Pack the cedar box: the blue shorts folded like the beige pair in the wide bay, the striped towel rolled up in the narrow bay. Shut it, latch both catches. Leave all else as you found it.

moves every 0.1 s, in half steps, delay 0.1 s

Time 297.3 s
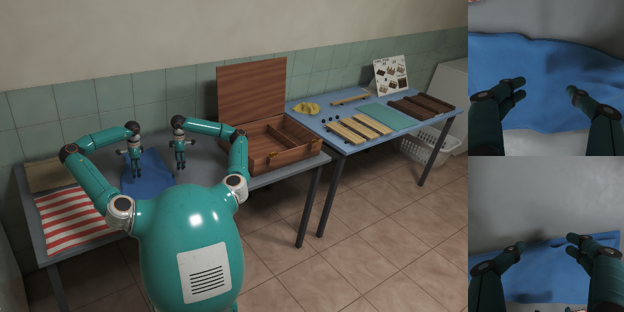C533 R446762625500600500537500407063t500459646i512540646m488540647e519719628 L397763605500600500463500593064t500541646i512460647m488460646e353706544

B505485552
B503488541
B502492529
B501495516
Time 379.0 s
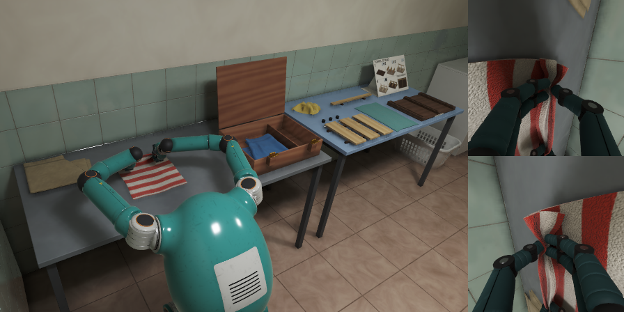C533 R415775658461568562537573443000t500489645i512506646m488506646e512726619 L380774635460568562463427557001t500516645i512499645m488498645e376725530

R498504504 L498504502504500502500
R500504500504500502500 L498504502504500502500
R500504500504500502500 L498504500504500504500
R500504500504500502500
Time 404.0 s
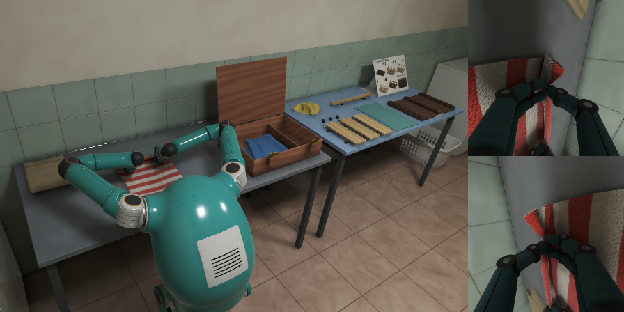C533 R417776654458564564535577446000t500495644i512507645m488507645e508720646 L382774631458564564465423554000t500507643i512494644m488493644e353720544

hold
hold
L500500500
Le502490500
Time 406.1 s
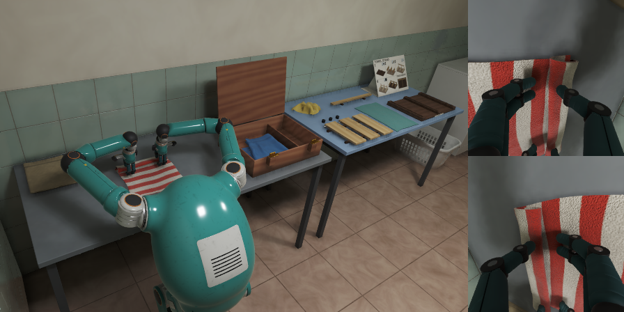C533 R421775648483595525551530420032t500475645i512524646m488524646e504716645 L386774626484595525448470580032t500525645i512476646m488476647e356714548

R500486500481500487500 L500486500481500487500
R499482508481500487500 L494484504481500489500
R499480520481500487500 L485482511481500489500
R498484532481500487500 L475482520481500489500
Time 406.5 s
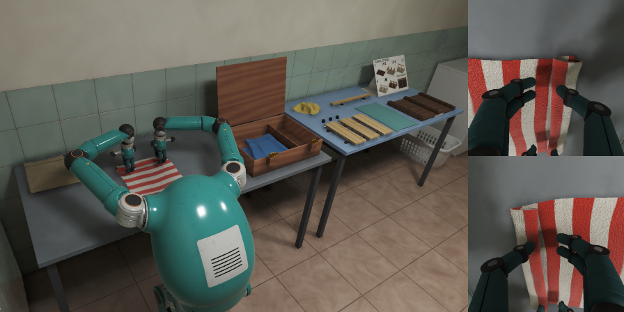C533 R421772649493599511553513416032t500475645i512524646m488524646e499716644 L385770626493599511447487584031t500525645i512476646m488476647e359714552

R499490542483500489500 L468488526483498489500
R497496548485500491500 L464496529485498491500
R498500552487500493500 L462502529487500493500
R497504548489500493500 L464506529490500495500
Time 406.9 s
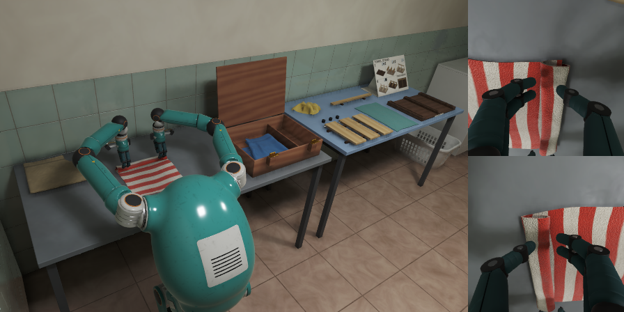C533 R421770659501600498554498416032t500475645i512524646m488524646e492718642 L378768631501600499446502584031t500525645i512476646m488476647e366716559

R497508538492500495500 L472508524490500495500
R498508524496500496500 L481508515
L492504507498500500500
hold
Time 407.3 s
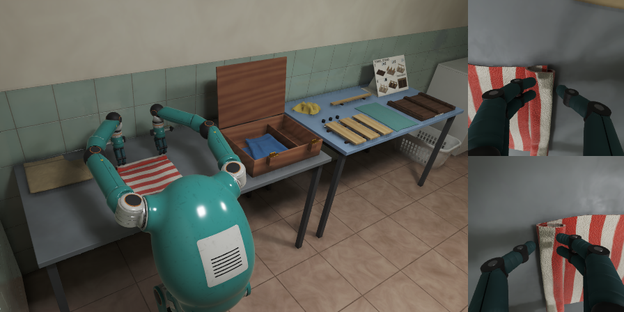C533 R420771666504600492554491416032t500475645i512524646m488524646e486719640 L373770635505600493446509584031t500525645i512476646m488476647e371718565

hold
hold
R494506504494500496500t500501500i500499500m500499500 L500506504496500498500t500499500i500501500m500502500
R490512507489500493500t500509497i500493498m500493498 L502512506492500495500t500492498i500506499m500507498
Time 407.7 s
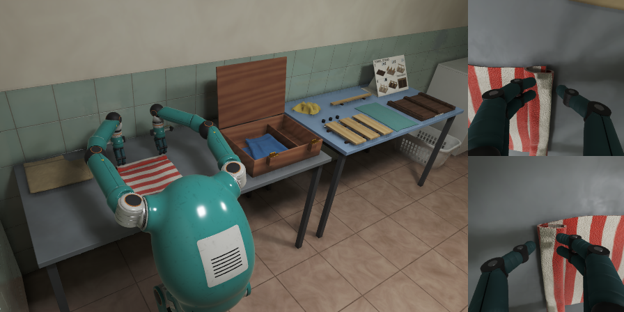C533 R420771666505600493554491416032t500475645i512524646m488524646e484720639 L373770635505600492446509584031t500525645i512476646m488476647e373719566

R490522505487500491500t500502500i500498500m500498500 L503520508487500491500t500498500i500501500m500502500
R492524501487500491500t500509497i500492498m500492498 L502524506485500491500t500491497i500507498m500507498
R496522498489500493500t500498502i500500501m500500501 L504524504490500495500t500501501i500500501m500499501
R498518498t500503500i500497500m500497500 L502520502t500497500i500503500m500503500e515522515
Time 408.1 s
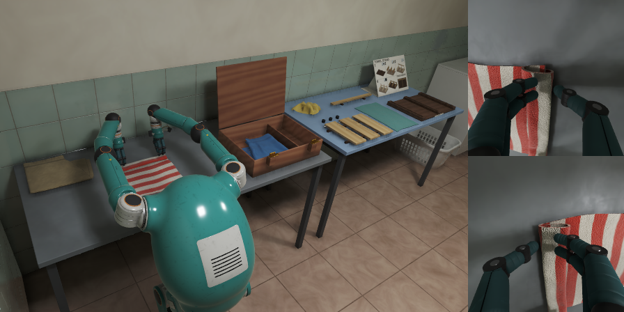C533 R418776666511598483553480418020t500481644i512519645m488519645e471724632 L374774637511598483447520582020t500519644i512481645m488482646e383724574

R500514500t500496502i500502501m500502501 L498514500t500504502i500498501m500497501
R500508502t500498501i500502501 L498508500
L500500500500500500500
hold
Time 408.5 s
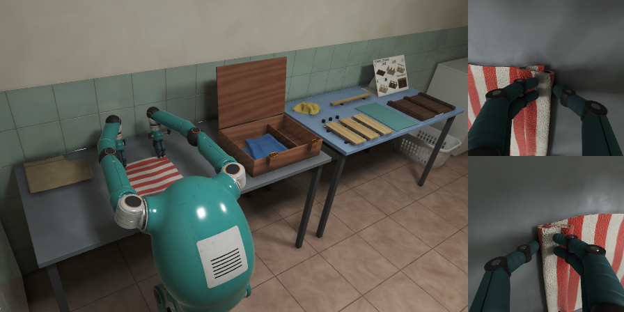C533 R418778666512598482553478418023t500479645i512519646m488520646e471726632 L374777637511598482447521582024t500521645i512480646m488480646e383726574

hold
R500502500
Rt500504500i500496500m500497500 Lt500496500i500503500m500503500
R500502498t500505500i500495500m500496500 L502502500t500495500i500504500m500504500
R502504494502500502500t500505500i500495500 L504502498502500500500t500495500m500504500
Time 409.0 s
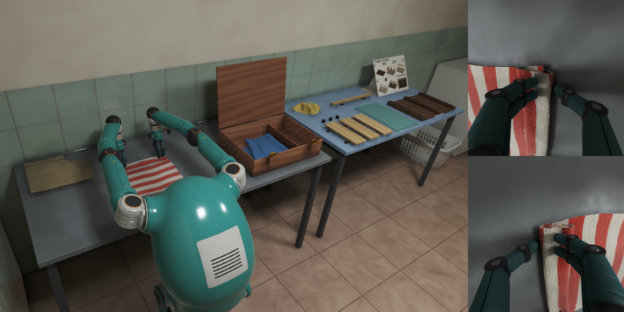C533 R418779666512598482553478418022t500480645i512519647m488519646e472726633 L374777637511598482447521582022t500520646i512481646m488481646e383726574

R502502494504500504500t500505500i500495500m500496500 L504500496504500502500t500495500i500504500m500504500
R504498496508500505500t500505500i500495500m500496500 L504498496508498505500t500495500i500504500m500504500
R504498496515500509500t500505500i500495500m500496501 L504498496515500509500t500495500i500504500m500504500
R504496496521500513500t500505500i500494500m500496501 L502496494523500512500t500495500i500504500m500504500
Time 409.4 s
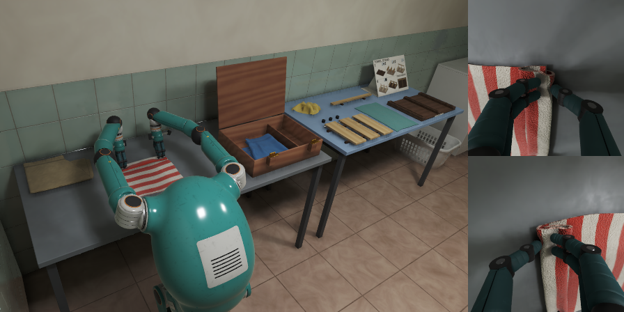C533 R419779665509599487554484417011t500486646i512514647m488515646e481725638 L375777636508599487446516583012t500514646i512485646m488485646e373724568

R504496496527500516500t500505500i500494500m500495500 L502496494527500516500t500495500i500504500m500504500
R504496496529500520500t500505500i500494500m500494500e572478525 L504496494529500518500t500495500i500504500m500504500
R504494496529500520500t500505500i500493500m500494500 L506494494531500520500t500495500i500505500m500505500
R502492496529500520500t500506499i500493499m500494499 L504492494531500520500t500495500i500505500m500505500
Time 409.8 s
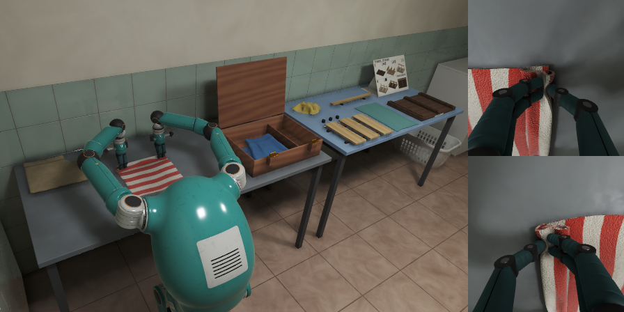C533 R419778664496600508554509416002t500490646i512509648m488510647e496721644 L375776635495600507445491583003t500509646i512489647m488489647e361720556

R502490496529500520500t500507499i500492499m500493499 L504490496529502518500t500494500i500505500m500505500
R502490496527500518500t500503499m500492499 L504490498527502516500t500493499i500506500m500506500e478484465
R502492496517498511500i500496498 L504494498517500509500t500497498i500507499m500507499e489484479
Rt500506497i500494497m500496498 Li500508499m500508499
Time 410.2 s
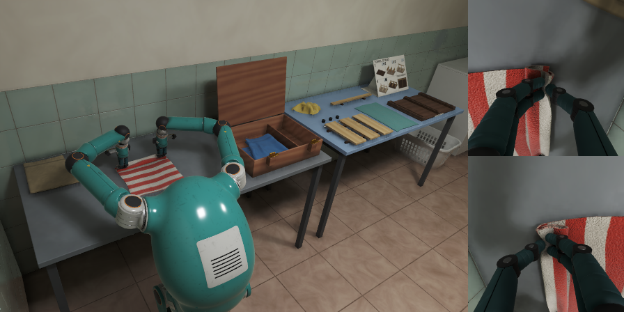C533 R420776664482594528551533421000t500490648i512506649m488507648e505719645 L375774635482594528449467579000t500508648i512491648m488491648e357716549

R500500502500500500500t500511496i500492497m500494497 L498500500500500500500t500497498i500509499m500504499
Rt500515494i500488495m500491495 Lt500490496i500505497m500505497
Rt500517492i500486494m500489494 Lt500485494i500507496m500508496
Rm500489495 Lt500481492i500509494m500511495
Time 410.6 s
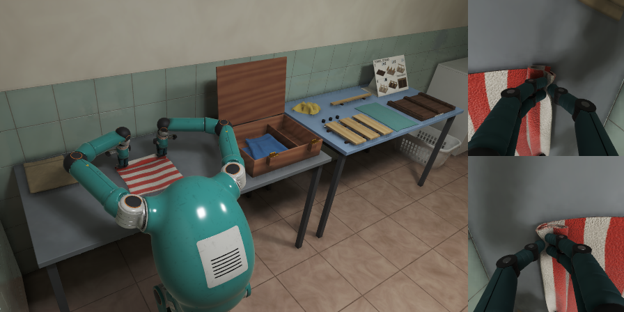C533 R420775664482594529551534421000t500490647i512506648m488507648e505719645 L375773635481594529449466579000t500510647i512494648m488493648e357716549

Lm500511495
Rt500516493 Li500511495
R500498500502500502500t500520490i500484492m500486493 L500498500502500502500t500480491i500514494m500514494
R500496500506500504500t500522489i500482491m500484492 L500496500506500504500t500478489i500516493m500516493
R502492500511500507500 L498494498511500507500m500516492
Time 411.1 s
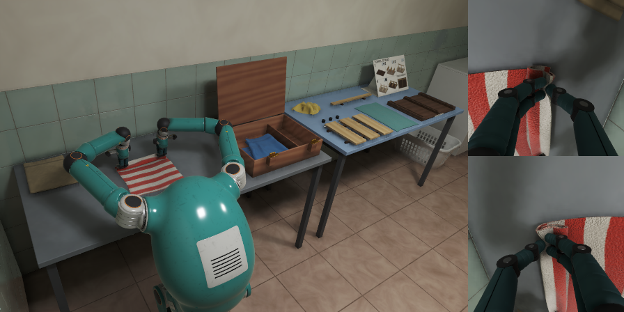C533 R420775664481594530551535422000t500491647i512506648m488507648e506719646 L375773635481593530449464578000t500508647i512492648m488492648e356716548

R506488498515500509500 L500490494515500509500t500478488i500516492
R508486493515500509500 L503486490515500509500
R509486491515500509500 L505486486515500509500
R511490489515500509500 L505490486515500509500
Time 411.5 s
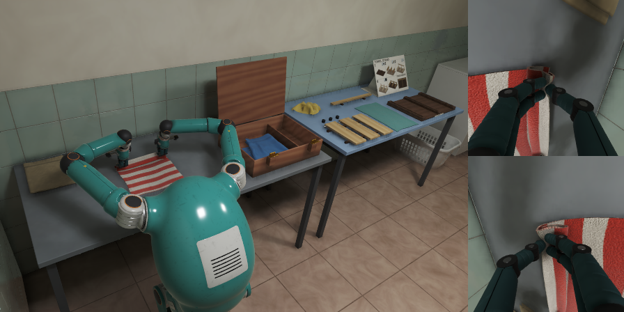C533 R421772663475589539548547426000t500491647i512506648m488507648e510718646 L376771633474588539452453574000t500508647i512493647m488492648e354714544

R511492489513500509500 L505492486515500509500
R511494489511500507500 L507494485513500507500
R511498489510500505500 L507496485508500505500
R507500489506500504500 L505498488506500504500
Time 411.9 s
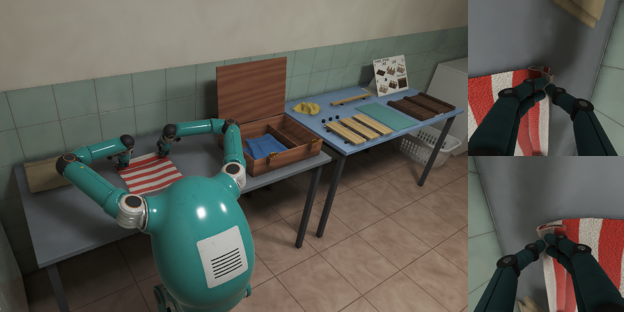C533 R423770660469583547545556431000t500491647i512506648m488507647e515717646 L377769630469582548455443569000t500508647i512493647m488492647e352714541

L504500494
R502500500
hold
hold
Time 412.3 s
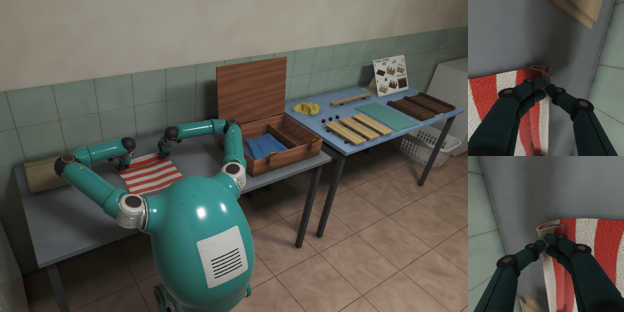C533 R424771659468581548544558432000t500491647i512506648m488507647e515717646 L378769629468581550456441568000t500508647i512493647m488492647e352714540

R506504494506502504500 L501504492502500504500
R511508487510502505500 L505508486506500506500
R513510485510500505500 L507510483509500507500
R511510483511500507500 L509510481511500507500
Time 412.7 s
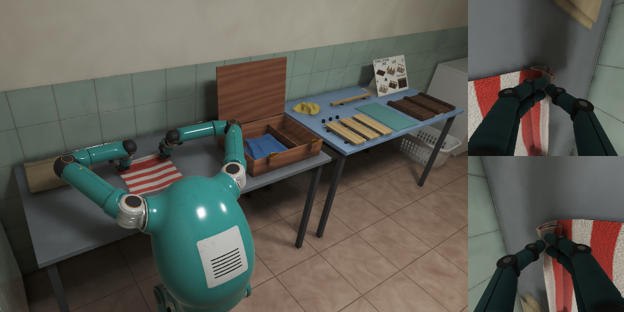C533 R425772657466577553542563435000t500491647i512506648m488507647e517718646 L379770627466578553458437565000t500508647i512493647m488493647e351714539

R513512481513500507500e506500500 L511512479511500507500
R513512481513500507500 L511512479511500507500
R511510483513500507500 L511512481511500507500e498504498
R511512483511500507500 L511510481513500507500e498500496
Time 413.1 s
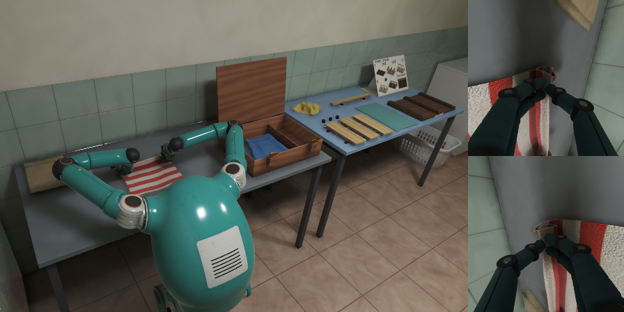C533 R428774653462570560538571441000t500491647i512505648m488507647e518719647 L381773623462571559462430560000t500508647i512493647m488493647e350716538

R509510483508500505500 L509508483511500507500e498508500
R507508487508502505500 L509508487508500505500e498508502
R503506492506500506500 L507506491506500504500e500508504
R504506494504500502500 L504506494504500502500e500508502
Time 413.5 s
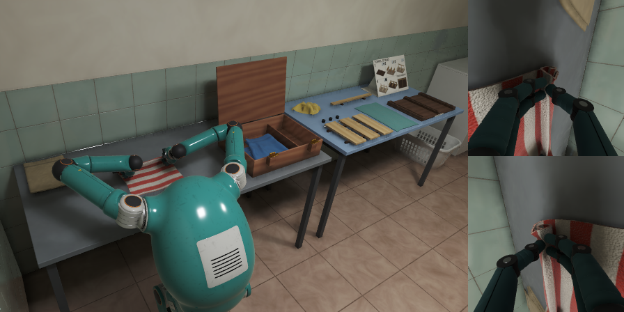C533 R429776651459565564535576446000t500491647i512505648m488507647e518721647 L383774620459565564465424555000t500508647i512493647m488493647e350718538

L502502498
R500500498
hold
hold
R502500496496500498500i500483492m500485493 L502500498498500500500t500479489i500515493
